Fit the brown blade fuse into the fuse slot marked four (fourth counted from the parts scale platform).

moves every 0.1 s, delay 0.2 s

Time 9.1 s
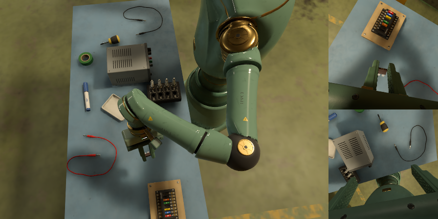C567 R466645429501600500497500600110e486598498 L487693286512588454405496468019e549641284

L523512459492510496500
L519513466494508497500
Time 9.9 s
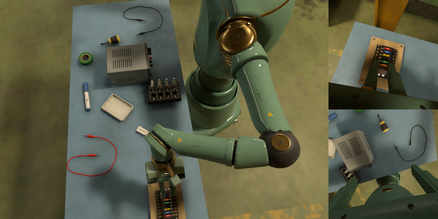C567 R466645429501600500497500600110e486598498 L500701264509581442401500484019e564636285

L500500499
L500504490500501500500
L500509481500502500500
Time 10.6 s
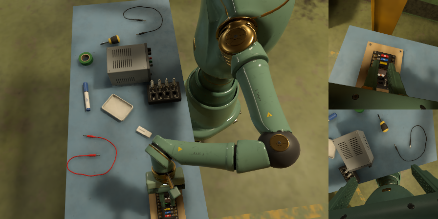C567 R466645429501600500497500600110e486598498 L499707254508581442401501488019e564636285

L500511496
L500508499
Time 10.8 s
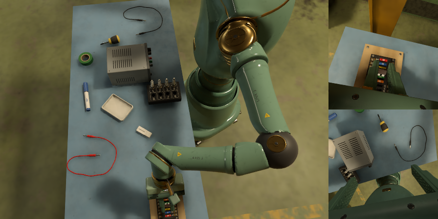C567 R466645429501600500497500600110e486598498 L499710252508581442401501488019e563637284

L500506501
L500506502
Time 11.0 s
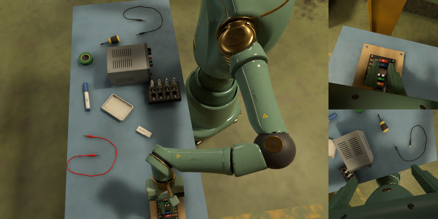C567 R466645429501600500497500600110e486598498 L499712252507581442401500488019e562637284

L500504503
L500501504
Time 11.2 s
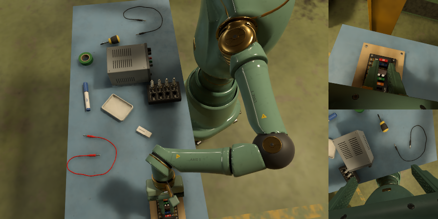C567 R466645429501600500497500600110e486598498 L499713253507581442401500488019e561637284

L500498505
L500496507
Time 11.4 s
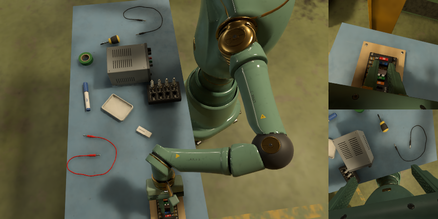C567 R466645429501600500497500600110e486598498 L499713253507581442401500488019e561637284

L500496507
L499497506
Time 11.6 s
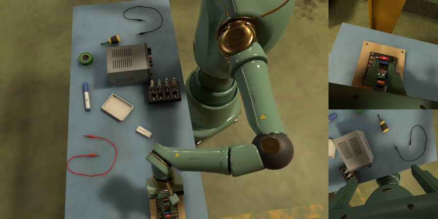C567 R466645429501600500497500600110e486598498 L499713254507581441401500488019e561637284

hold
hold
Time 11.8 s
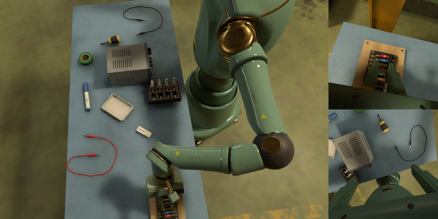C567 R466645429501600500497500600110e486598498 L499712255508581442401500488019e561637284

L500499502
hold
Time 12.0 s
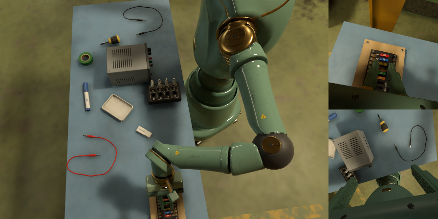C567 R466645429501600500497500600110e486598498 L499712255508581442401501488019e561637284

L500499501500500500507
L501499496
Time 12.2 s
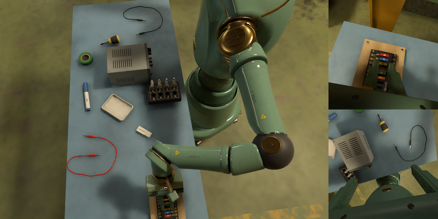C567 R466645429501600500497500600110e486598498 L499712256507581442401500488019e561637284

L501500491
L501502492
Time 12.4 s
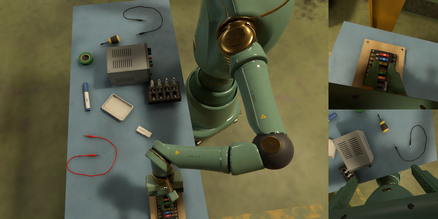C567 R466645429501600500497500600110e486598498 L499712254508581442401500488019e561637284

L501503497
L500504500
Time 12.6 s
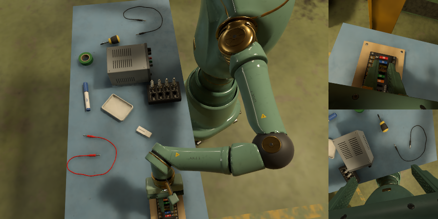C567 R466645429501600500497500600110e486598498 L499713253508581442401501488019e561637284

L500504501
L500504503
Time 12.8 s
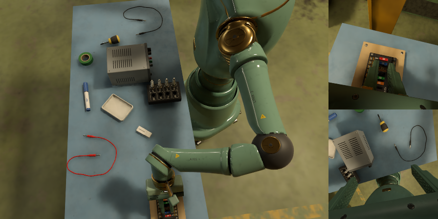C567 R466645429501600500497500600110e486598498 L499713253508581441401500488019e561637284

L500504505
L500501505
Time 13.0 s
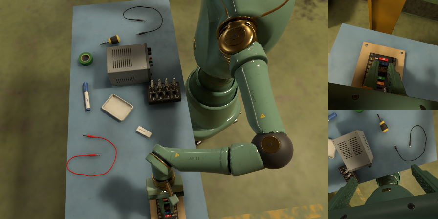C567 R466645429501600500497500600110e486598498 L499714254507581442401500488019e561637284

L500500507
hold
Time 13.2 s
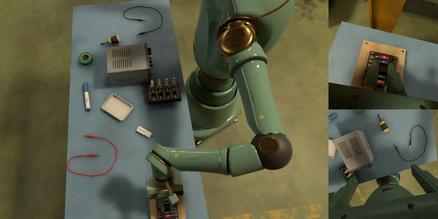C567 R466645429501600500497500600110e486598498 L499714254508581441401500488019e561637284

hold
L500501501
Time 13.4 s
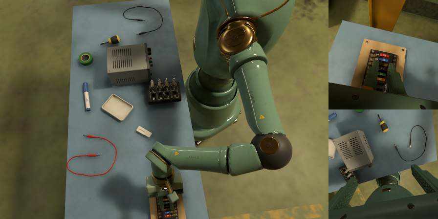C567 R466645429501600500497500600110e486598498 L499714255507581441401500488019e560638284

hold
L500500501500500500490
hold
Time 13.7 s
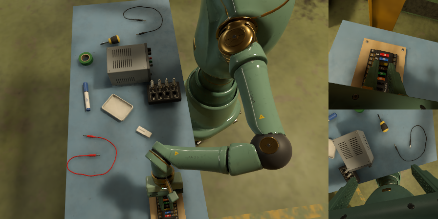C567 R466645429501600500497500600110e486598498 L499714255508581441401500488019e560638284

L500501501
L500503500
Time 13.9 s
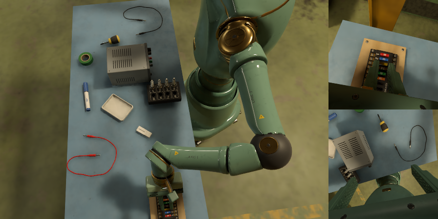C567 R466645429501600500497500600110e486598498 L499714255508580441401501488018e560638284

L500505500
L500507499
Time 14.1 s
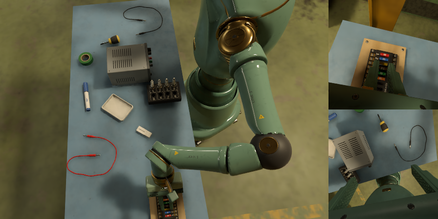C567 R466645429501600500497500600110e486598498 L499714255508580441401500488018e560638284

L500510499
L500511499
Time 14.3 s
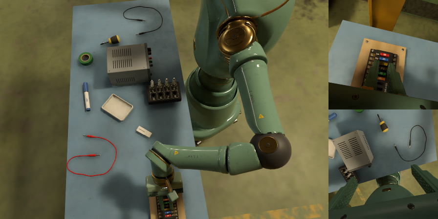C567 R466645429501600500497500600110e486598498 L499714255508580440401500488018e560638284

L500512499
hold
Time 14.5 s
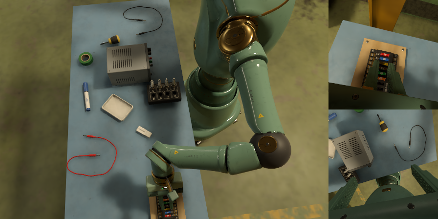C567 R466645429501600500497500600110e486598498 L499715255508580440401500488018e559638284

hold
L500504500
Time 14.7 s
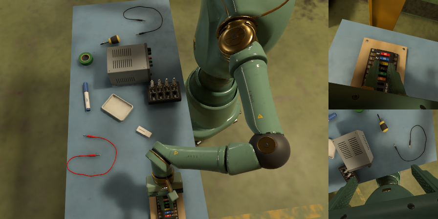C567 R466645429501600500497500600110e486598498 L499715255508580440401500488018e559638284

L501500501502500500515
L501499501502500500507
hold
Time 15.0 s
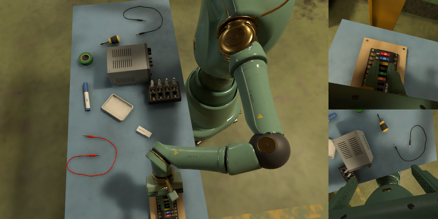C567 R466645429501600500497500600110e486598498 L499715255508580441401500488018e560638284

hold
L500498500
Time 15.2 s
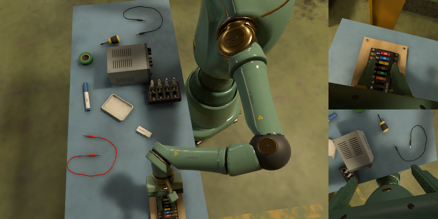C567 R466645429501600500497500600110e486598498 L499716255508581442401501488025e560638284

L500493498
L500488496500500500475
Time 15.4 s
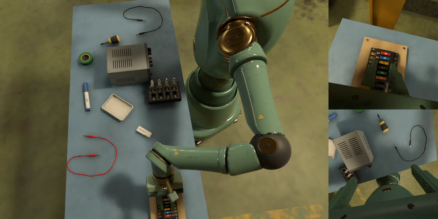C567 R466645429501600500497500600110e486598498 L499715255508581442401501488025e560638284

L500490498
hold
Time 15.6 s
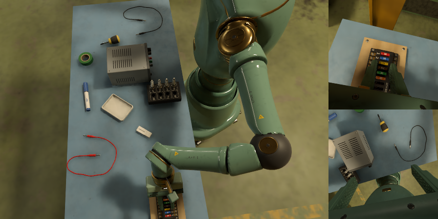C567 R466645429501600500497500600110e486598498 L499713255508581442401501488011e561637284

L500501500
L500503500
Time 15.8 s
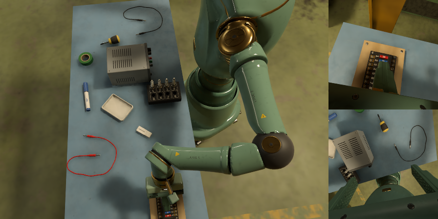C567 R466645429501600500497500600110e486598498 L499712254508581442401501488000e561637284

L500504500
L500505500
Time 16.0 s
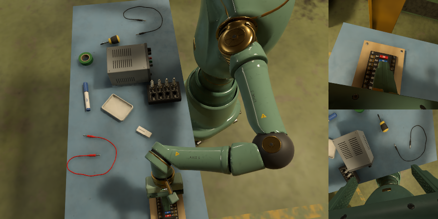C567 R466645429501600500497500600110e486598498 L499712254508581442401501488000e561637284

L501506500
L501506499
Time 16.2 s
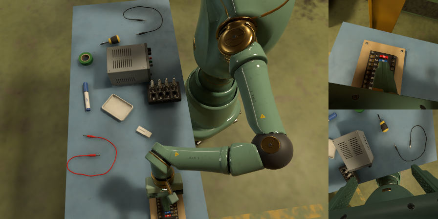C567 R466645429501600500497500600110e486598498 L499713254508581442401501488000e560637284

L501507499
L501509499500500500500
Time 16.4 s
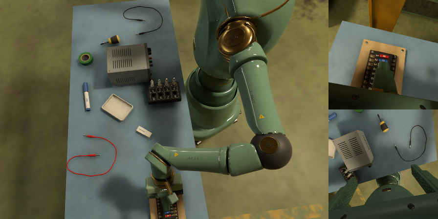C567 R466645429501600500497500600110e486598498 L499714254508581442401500488000e560637284

L501511499
L501512498
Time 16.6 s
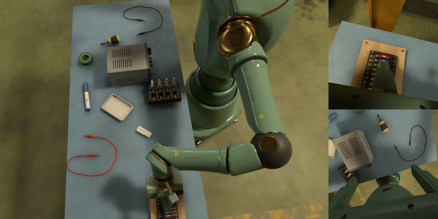C567 R466645429501600500497500600110e486598498 L499714254507580441401500488000e560637284

L501513498
hold
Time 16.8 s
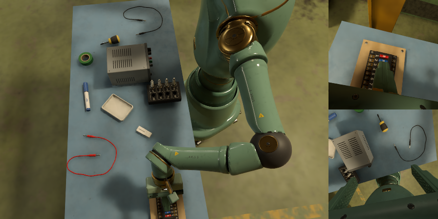C567 R466645430501600500497500600110e486598498 L499714254507580440401500488000e560638284

hold
L501505500
